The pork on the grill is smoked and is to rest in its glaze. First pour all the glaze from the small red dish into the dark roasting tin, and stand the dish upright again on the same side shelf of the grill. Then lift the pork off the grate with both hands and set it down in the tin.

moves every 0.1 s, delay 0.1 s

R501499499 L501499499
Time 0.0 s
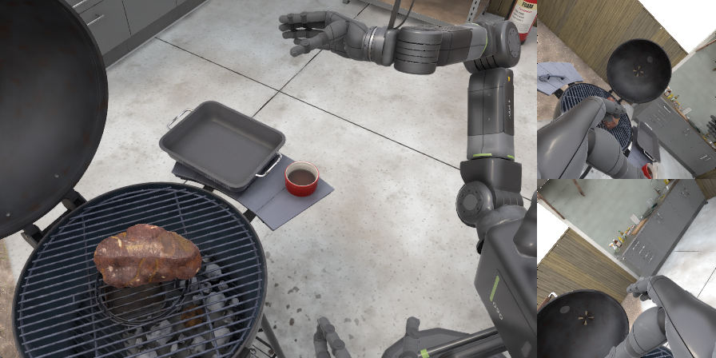C550 R510622431402512486487512598096t515488623i521606624m504606625r487607622l472604602e617645455 L532652308500518598600496501096t515512623i521394624m504394625r487393622l472396602e567717235

R500503499 L500503499
R498511498500500499500e499509497 L498512498e501509491
R496522498e498520496 L497523498500500499500e499517484
R496529498e497530496 L497530498e496523482
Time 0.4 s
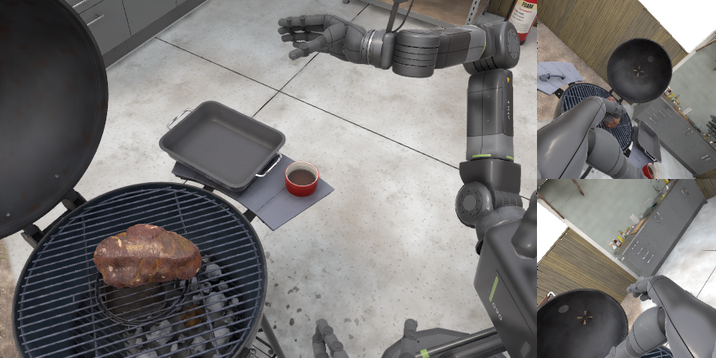C550 R508629430402513486487513598096t515488623i521606624m504606625r487607622l472604602e616648455 L531658308500519598600495501096t515512623i521394624m504394625r487393622l472396602e567720232

R498527498e498533499 L499528499e495522485
R503523499e498532499 L503523500e494520486
R506516500e500530497 L506516500e492514487
R509507501500500501500e501525495 L508506500500500501500e490505488
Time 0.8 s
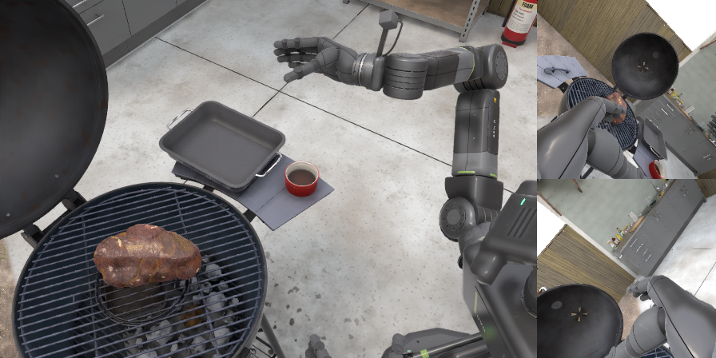C550 R509638430402513486487512598096t515488623i521606624m504606625r487607622l472604602e615661454 L531667308500519598600495501096t515512623i521394624m504394625r487393622l472396602e565728227

R508498501 L506499500500500501500e495498492
L504496500
hold
hold
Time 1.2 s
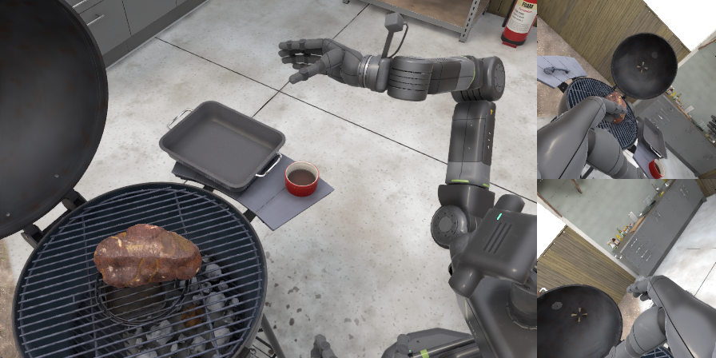C550 R511636431402512486487512598096t515488623i521606624m504606625r487607622l472604602e616664453 L533666308500519598600496501096t515512623i521394624m504394625r487393622l472396602e563727225

R499501499500500500500
hold
Rt500497499i500504498m500502499
Rt500489495i500512494m500508496r500505498l500502499
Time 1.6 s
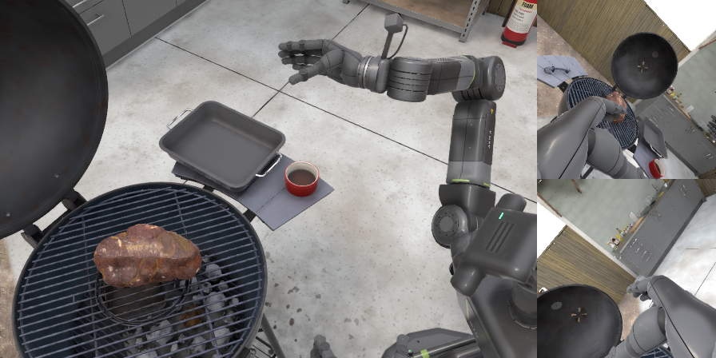C550 R510637431402512486487512598096t515488623i521606624m504607625r487607622l472604602e616664453 L532667308500519598600496501096t515512623i521394624m504394625r487393622l472396602e563727225

Rt500482490i500521487m500513492r500511494l499507495
Rt500480487i500521485m500519486r500520486l498515488
Rt501486488i500516488m500514489r500516488l498517485 L501499499
Rt503492492i500508491m500510492r500509492
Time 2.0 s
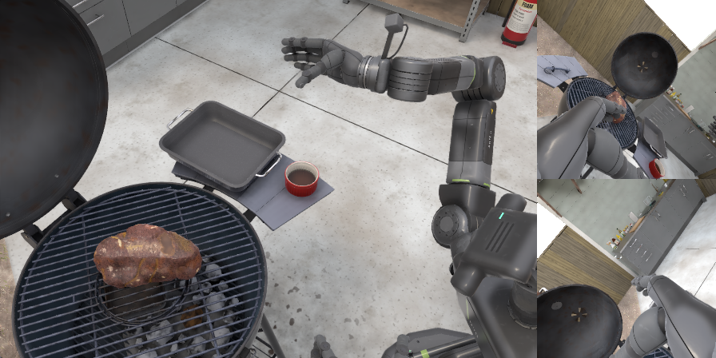C550 R510637431402512486487512598096t515467611i521626612m504625613r487624610l470617592e616664453 L532667308500519598600496501096t515512623i521394624m504394625r487393622l472396602e563727225

R501499499t502496495i500504495m500506495r500507494
Rt499499498l499504495
Rt498502502i500494505m500497503r500497503l501497503
R503503500501500499500t498508507i500488509m500490508r500489509l502491509
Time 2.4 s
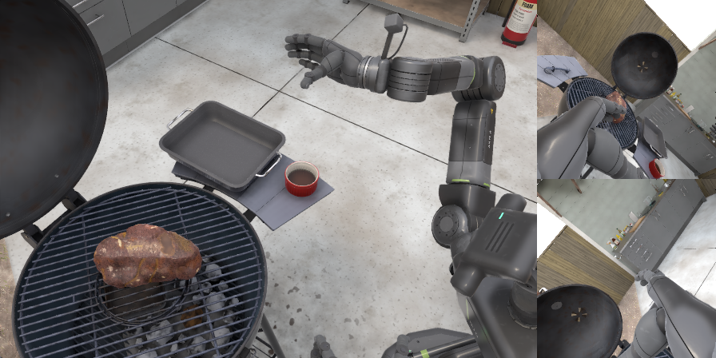C550 R510637431402512486487512598096t516465608i521627610m504628610r487628607l470621588e616664453 L532667308500519598600496501096t515512623i521394624m504394625r487393622l472396602e563727225

R504509502501499498500t499512509i500487510m500488510r500488510l502489511
R507519505502498496500t500512508i500487509m500488509r500487509l501489509
R510528508503496494500t500508506i500490507m500489508r500494504l500495504
R513539511504495491500t500505503i500495503m500494503r500494504l500497502
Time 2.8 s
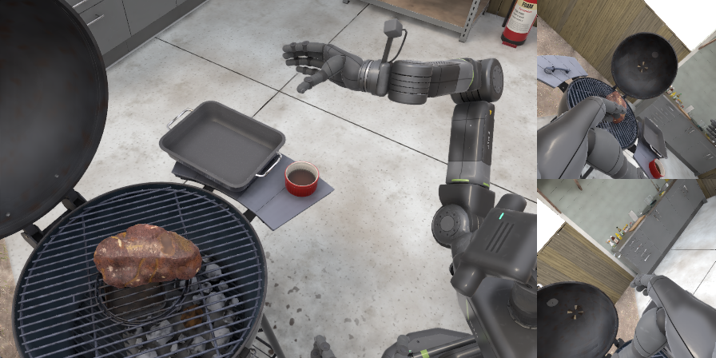C550 R513646433403519483484510598096t515478617i521612621m504614622r487614617l472607600e617670457 L532667308500519598600496501096t515512623i521394624m504394625r487393622l472396602e563727225

R515546513505495490500t500503502i500496502m500495502r500496502
R516551513506495489500t500504502m500498501r500497502
R516552512506494488500t500503502i500497501e516542511
R516552512506494488500t500507502i500493503m500496502e526534504
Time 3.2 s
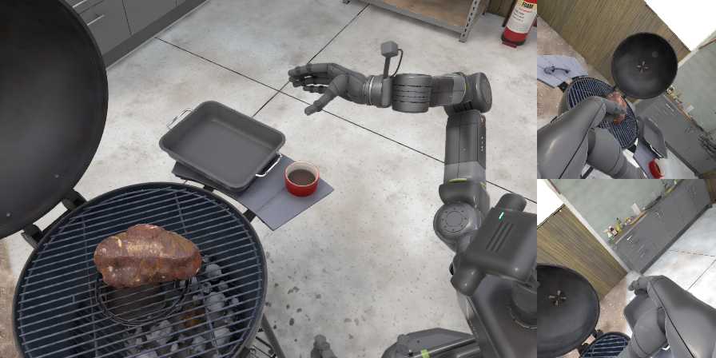C550 R518664437408532478479506598096t515482620i521609622m504611623r488611620l473605601e620688464 L532667308500519598600496501096t515512623i521394624m504394625r487393622l472396602e563727225

R517552514506495488500t500498499i500501500m500499500
R517552514506495488500t500501501l499502499
R516553514505494488500t500499500i500504498m500502499
R516553513505494488500
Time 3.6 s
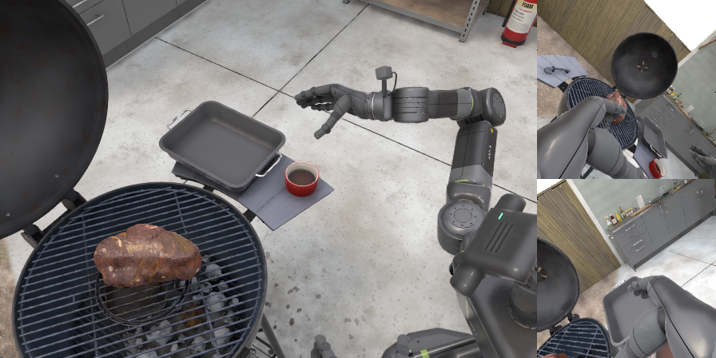C550 R524688443417549473471502596096t515483621i521610622m504610623r488611620l472607601e635697462 L532667308500519598600496501096t515512623i521394624m504394625r487393622l472396602e563727225

R515552513505494488500l500502498
R516552514506495488500
R515550513506495488500
R514544511505495490500l499504498
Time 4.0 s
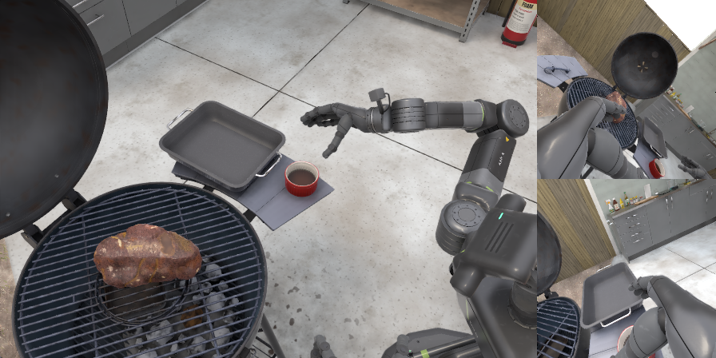C550 R530706448426561472465501594096t515484621i521610622m504610623r488611620l473606601e647702456 L532667308500519598600496501096t515512623i521394624m504394625r487393622l472396602e563727225

R512536509504496491500l499504498e514506492
R509525506503497494500
R506516504502498496500l500499500
R503507501
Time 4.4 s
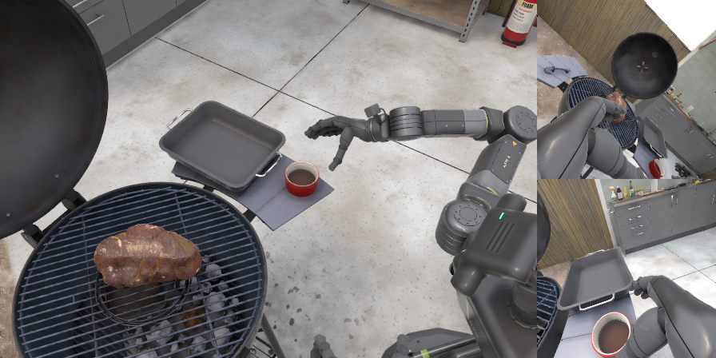C550 R533719451434569471460500592096t515484621i521610621m504610623r488611620l472607601e652704454 L532667308500519598600496501096t515512623i521394624m504394625r487393622l472396602e563727225

hold
hold
Rl500502499
hold
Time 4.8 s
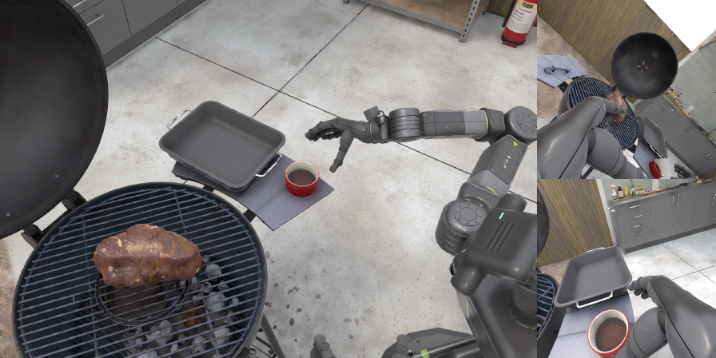C550 R533719451434569471460500592096t515484621i521610621m504610623r488611620l473605602e652704454 L532667308500519598600496501096t515512623i521394624m504394625r487393622l472396602e563727225

hold
Rl499503498
R502497499
hold
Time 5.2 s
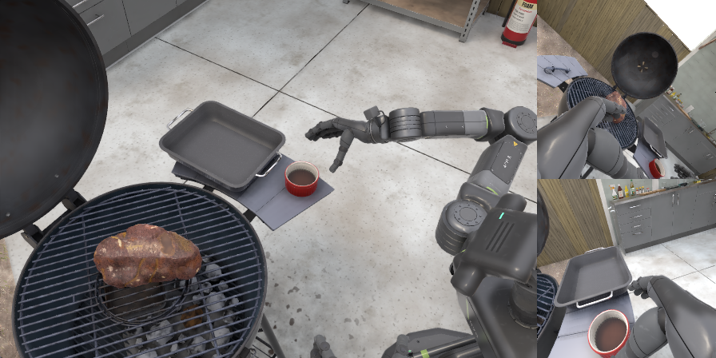C550 R534719451434569471460500592096t515484621i521610621m504610623r488611620l472608600e652704454 L532667308500519598600496501096t515512623i521394624m504394625r487393622l472396602e563727225

hold
hold
R499502499
R495507498
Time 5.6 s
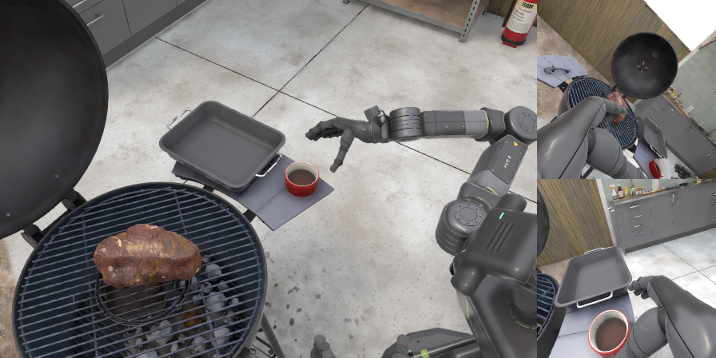C550 R534719451434569471460500592096t515484621i521610621m504610623r488611620l472608600e652704454 L532667308500519598600496501096t515512623i521394624m504394625r487393622l472396602e563727225

R490515496501500500500
R485521494
R484524493
R485524493500501500500
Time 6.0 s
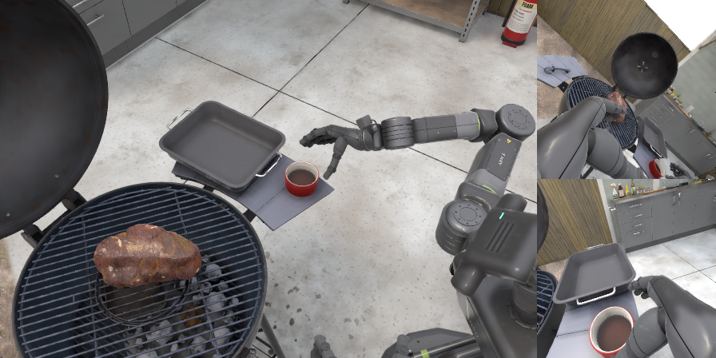C550 R528726449434569472460500592096t515484621i521610621m504610623r488611620l472608600e647704457 L532667308500519598600496501096t515512623i521394624m504394625r487393622l472396602e563727225

R486523493
R487521493t500502501i500498501m500498501r500496502l500495503
R490516494t500504502i500496502m500496502r500494502l500493504
R493511496m500496502r500494502
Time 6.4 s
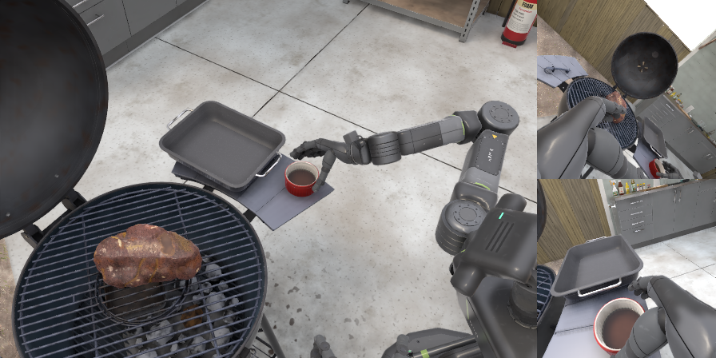C550 R522736447434569472461500592096t515486622i521608623m504608624r488607621l472600604e640706461 L532667308500519598600496501096t515512623i521394624m504394625r487393622l472396602e563727225

R497505498t500503502i500497502m500496502r500495501l500496502
Rt500502502i500497502m500496501r500495500l500495502
Rt500503501m500496500r500496500l500494502
Rt500499500i500496501m500495500r500496500l500495502
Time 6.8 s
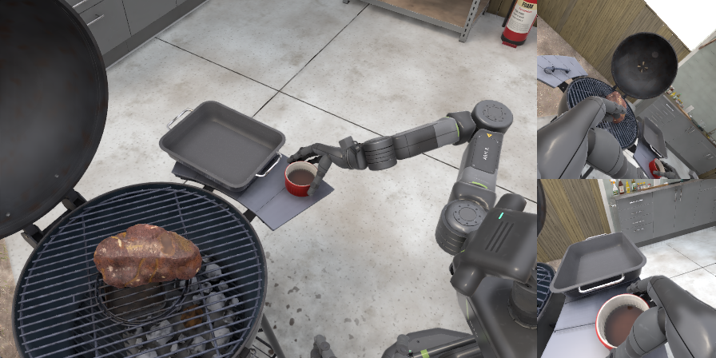C550 R522737446434569472461500592096t515488623i521605625m504604625r488601622l473592608e639706462 L532667308500519598600496501096t515512623i521394624m504394625r487393622l472396602e563727225

Rt500499500i500497501m500495500r500496500l499494501
Ri500496501m500495500r500496500l499497500
Ri500494500m500495500r500496500l499498500
Rm500495500r500496500l499501499
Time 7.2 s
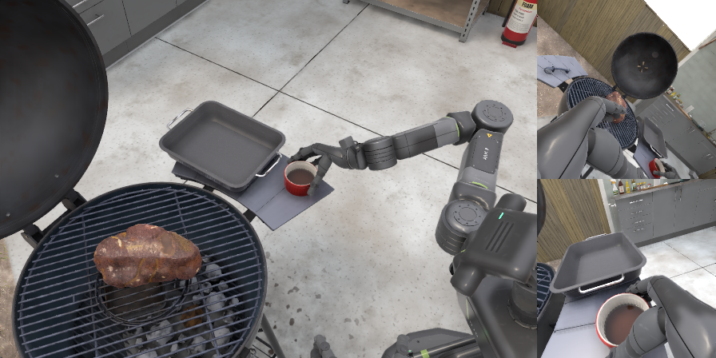C550 R522737447434570472461500592096t515487623i521600626m504598625r488597622l473583611e639706462 L532667308500519598600496501096t515512623i521394624m504394625r487393622l472396602e563727225

Ri500496500m500495500r500496500l499503498
Ri500495500m500495500r500496500l499503498
Ri500495500m500495500r500495500l499508498
Rm500501500r500495500
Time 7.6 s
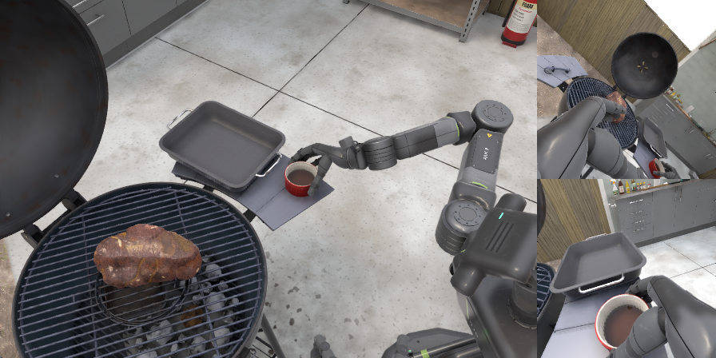C550 R522737446434570472461500592091t515487623i521593625m504593625r488592622l473583611e639706462 L532667308500519598600496501096t515512623i521394624m504394625r487393622l472396602e563727225

Ri500495500m500501500r500495500
Rt500511503m500497500
Rt500523505i500490501m500493500r500499500
R501497499t501533505i500486501m500491500l500499500
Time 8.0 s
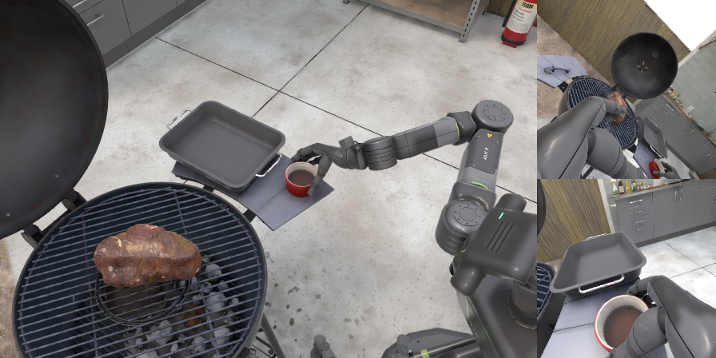C550 R522737446434570472461500592088t515490624i521592625m504592625r488588622l472590609e639706462 L532667308500519598600496501096t515512623i521394624m504394625r487393622l472396602e563727225

R501493499t500529504i500484501r500495500e499502500
R501486499t499528503i500479499m500486498e498501500
R501476499500500500500t500526503l500498500e498499501
R500465500e496496502
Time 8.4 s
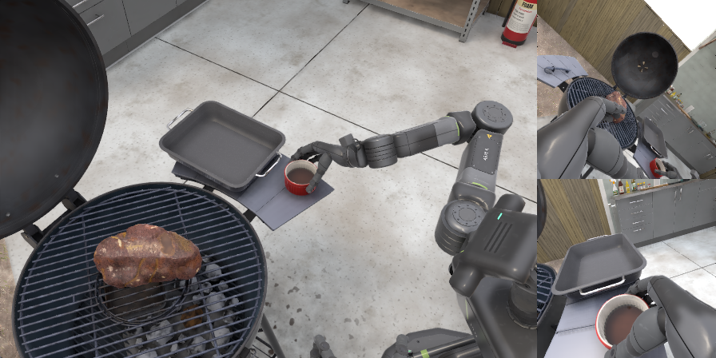C550 R522731446434570472461500592084t515493624i521591625m504592625r487588622l472588609e638706462 L532667308500519598600496501096t515512623i521394624m504394625r487393622l472396602e563727225

R499455501e491493503
R491453507501501499500m500488499l500498500e481494508
R480458517502501498500
R468470527503501497500
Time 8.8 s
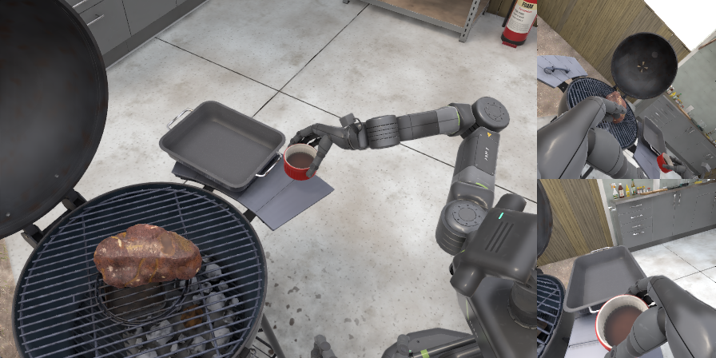C550 R517715451435572474462499592084t514492624i521591625m504592625r487588622l472585609e632704464 L532667308500519598600496501096t515512623i521394624m504394625r487393622l472396602e563727225

R461483533503501497500
R458492535504502497500
R458495537505502496500
R459496536505502496500
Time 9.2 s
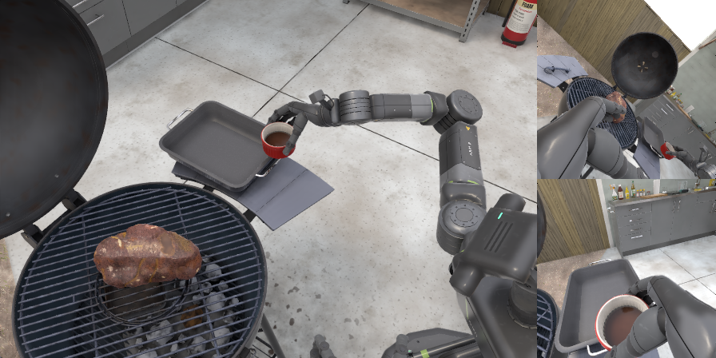C550 R502713463439576478463497593084t514492624i521591625m504592625r487588622l472585609e615702468 L532667308500519598600496501096t515512623i521394624m504394625r487393622l472396602e563727225

R461496534504502497500
R465496530504502498500
R471497526503502498500
R479497519503502498500
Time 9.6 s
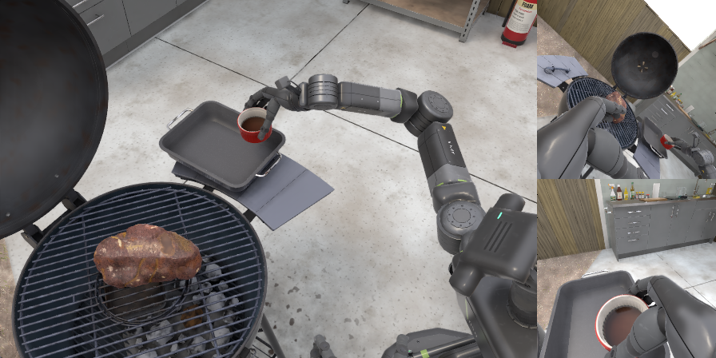C550 R487713476442580482465495593084t514492624i521591625m504592625r487588622l472585609e599705469 L532667308500519598600496501096t515512623i521394624m504394625r487393622l472396602e563727225

R487497512
R494497506
hold
R500497500
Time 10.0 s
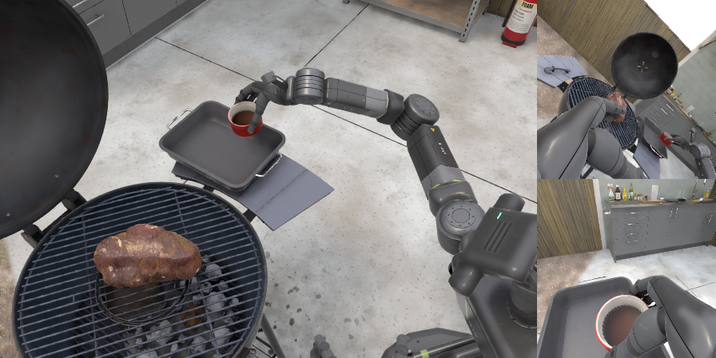C550 R484712479442580484466494594084t514492624i521591625m504592625r487588622l472585609e594707468 L532667308500519598600496501096t515512623i521394624m504394625r487393622l472396602e563727225

Rt502527503r501495500l500501500
R501498499
R502498499501500500500
R502497499502500498500
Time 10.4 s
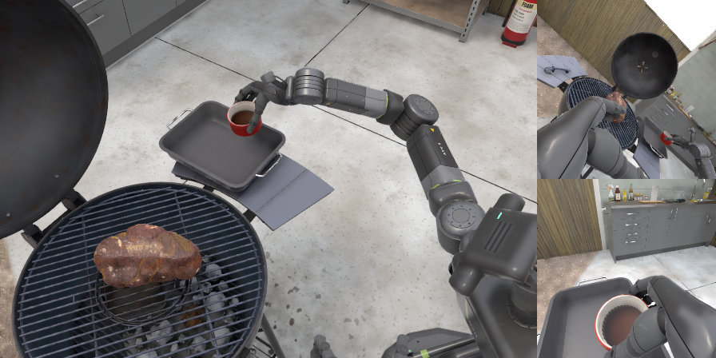C550 R484713479442580484466494594083t515493624i521591625m504592625r488588622l472586609e594707468 L532667308500519598600496501096t515512623i521394624m504394625r487393622l472396602e563727225

R501496499504500495500
R500495498508500491500
R500495497511501488500
R499496496513501486500t500526503r500495500l500499500
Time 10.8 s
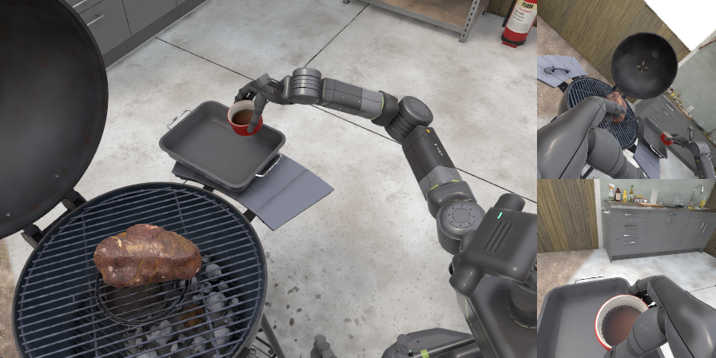C550 R484712479451587492465489593083t516493624i521591625m504591625r488587622l472586609e588709467 L532667308500519598600496501096t515512623i521394624m504394625r487393622l472396602e563727225

R498496496514501485500
R498496496514501484500
R498496495514501484500
R497496495513501485500e470502488
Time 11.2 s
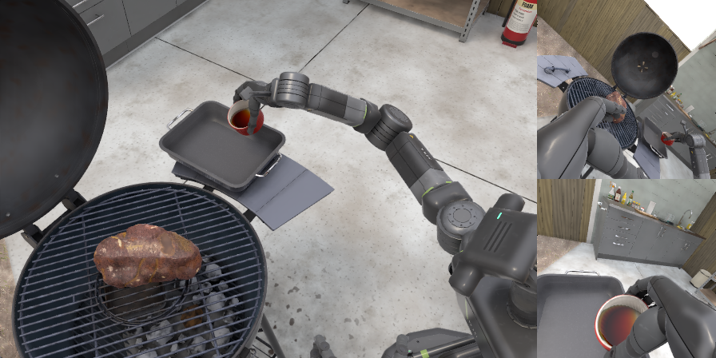C550 R484712478470595509463480591083t516493624i521591625m504591625r487587622l472585609e575712464 L532667308500519598600496501096t515512623i521394624m504394625r487393622l472396602e563727225

R497497495514500485500
R497496495514500485500t499525503i499481499m501488499l500501500
R496497494514500484500
R495496493513501485500
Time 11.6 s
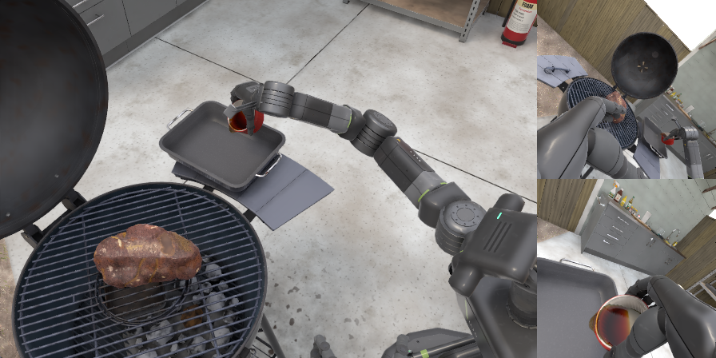C550 R483712477493596529458471586083t516492624i521590625m504591625r487587622l472586609e565712459 L532667308500519598600496501096t515512623i521394624m504394625r487393622l472396602e563727225

R495497493513501485500e479494487
R496496494512501486500e483490489
R496496494511501487500e486489490
R496496494510500488500e487492490
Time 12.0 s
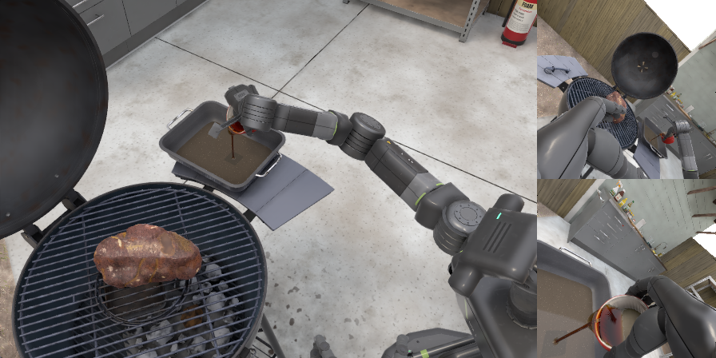C550 R481711476509591542454467582083t516492624i521590625m504591625r487587622l472586609e558709455 L532667308500519598600496501096t515512623i521394624m504394625r487393622l472396602e563727225

R496497494510500488500e488492490
R496497494511500488500e488489490
R495498494511501488500t498525503m500489499l500499500e488489489
R494497494511500488500e486489488
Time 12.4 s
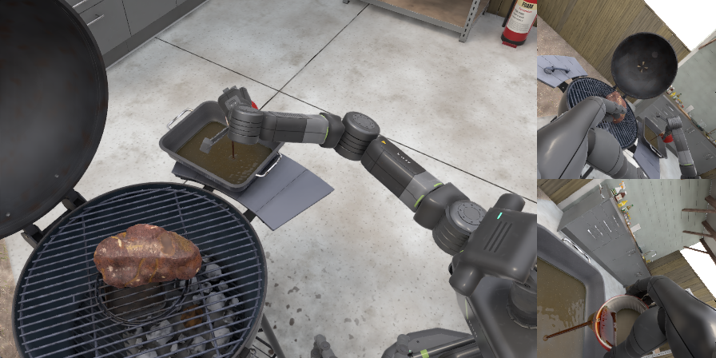C550 R480710475523581554448464577083t516492624i521590625m504591625r487587622l472586609e553705451 L532667308500519598600496501096t515512623i521394624m504394625r487393622l472396602e563727225

R495497494510500488500e487490488
R496497494510500487500e488490488
R496498494510500488500e488491488
R495499494510501488500e487490486
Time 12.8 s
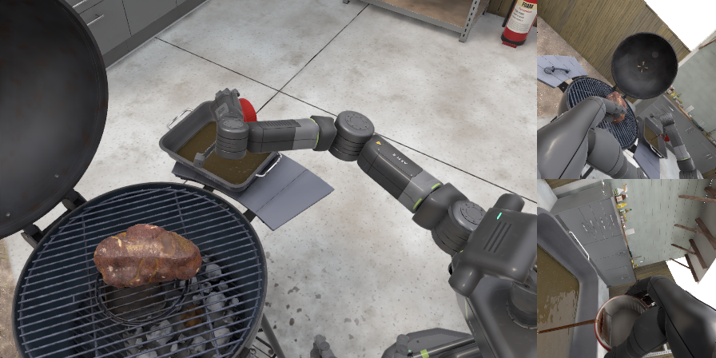C550 R478710473537567565441463572084t515492624i521590625m504591625r487587622l472585609e549701447 L532667308500519598600496501096t515512623i521394624m504394625r487393622l472396602e563727225

R495499494510501488500e488491486
R495498494510500488500e489489486
R496500495510500487500e489491486
R495499494510500488500e488493485
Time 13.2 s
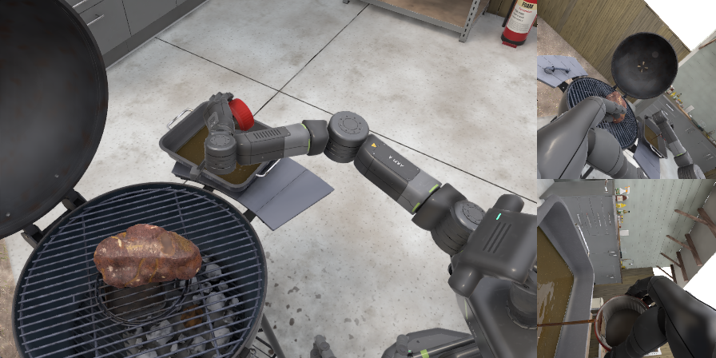C550 R476709472546552572436464568084t515492624i521590625m504591625r487587622l472585609e545697442 L532667308500519598600496501096t515512623i521394624m504394625r487393622l472396602e563727225

R496500494510500488500e487495485
R496500495508500490500e490496487
R498500497506500493500e491495489
R500499498503500496500
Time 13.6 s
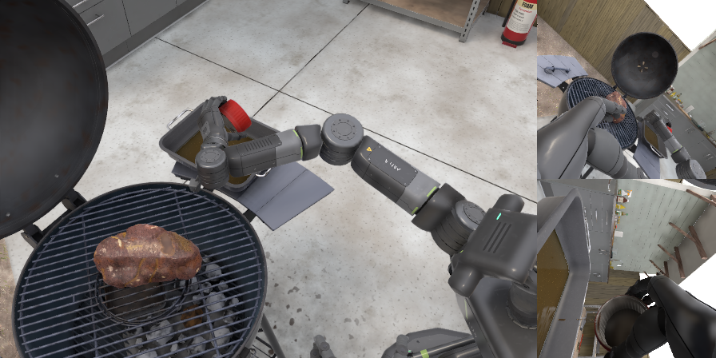C550 R474710470553537577431465564084t515492624i521590625m504591625r487587622l472585609e542695438 L532667308500519598600496501096t515512623i521394624m504394625r487393622l472396602e563727225

hold
Rt498524503i500482500r501495500l500501500e497496496
hold
Re499494496
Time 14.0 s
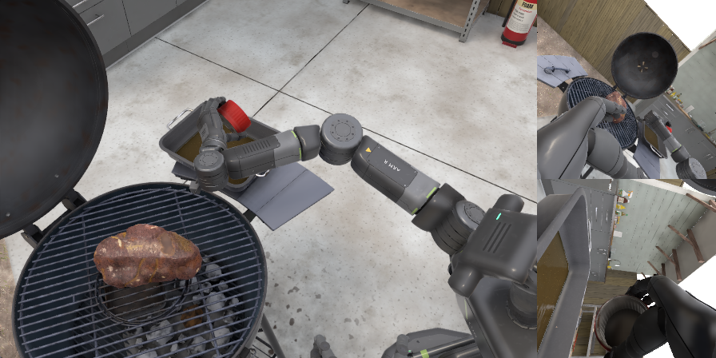C550 R474710470553536577431466564084t515492624i521590625m504591626r488586622l472586609e542694437 L532667308500519598600496501096t515512623i521394624m504394625r487393622l472396602e563727225

hold
Re499494496
hold
hold
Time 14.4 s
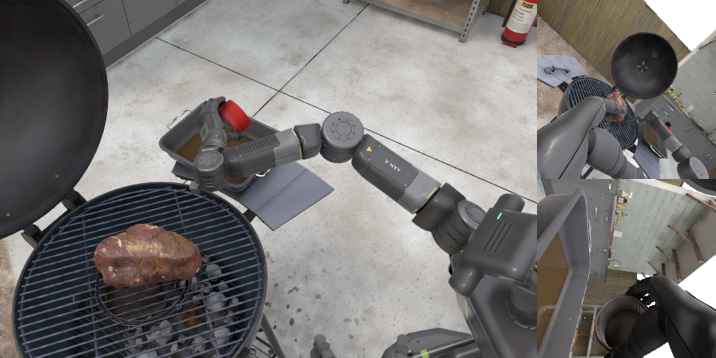C550 R474710470553536577431466564084t515492624i521590626m504591626r488586622l472586609e542692437 L532667308500519598600496501096t515512623i521394624m504394625r487393622l472396602e563727225

Re497497496
hold
hold
hold
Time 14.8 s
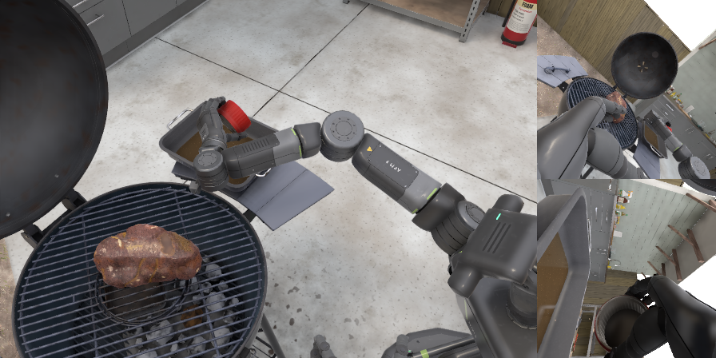C550 R474710470553536577431466564084t515492624i521590626m504591626r488586622l472586609e542691436 L532667308500519598600496501096t515512623i521394624m504394625r487393622l472396602e563727225

hold
hold
hold
hold
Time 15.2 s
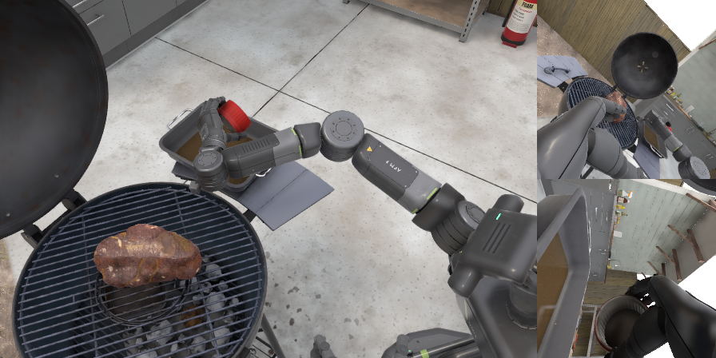C550 R474710470553536577431466564084t515492624i521590626m504591626r488586622l472586609e542691436 L532667308500519598600496501096t515512623i521394624m504394625r487393622l472396602e563727225

hold
hold
hold
Rt500524503m500490499r500496499l501499500
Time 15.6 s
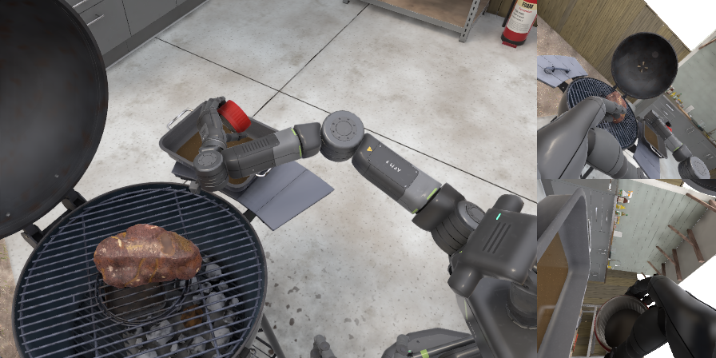C550 R474710470553536577431466564084t515492624i521590626m504591626r488586622l472586609e542691436 L532667308500519598600496501096t515512623i521394624m504394625r487393622l472396602e563727225

hold
hold
hold
hold
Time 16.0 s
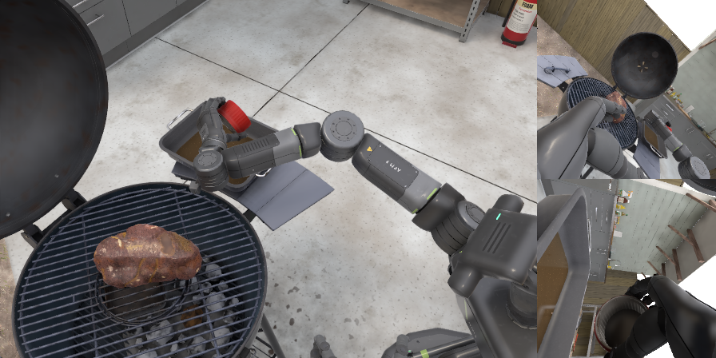C550 R474710470553536577431466564083t515492624i521590626m504590626r488586622l473585609e542691436 L532667308500519598600496501096t515512623i521394624m504394625r487393622l472396602e563727225

hold
hold
hold
hold
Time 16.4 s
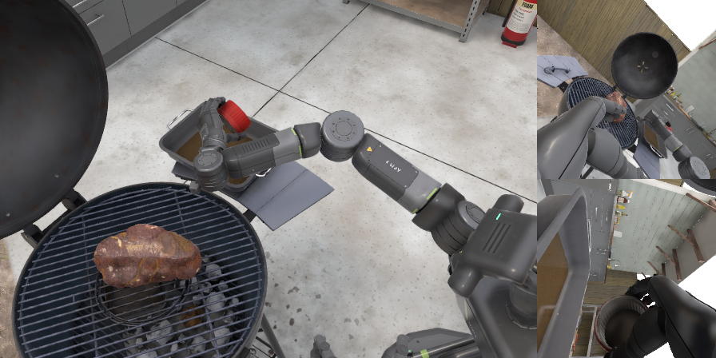C550 R474710470553536577431466564083t515492624i521590626m504590626r488586622l473585609e542691436 L532667308500519598600496501096t515512623i521394624m504394625r487393622l472396602e563727225

Ri499482499r501495500
hold
hold
hold
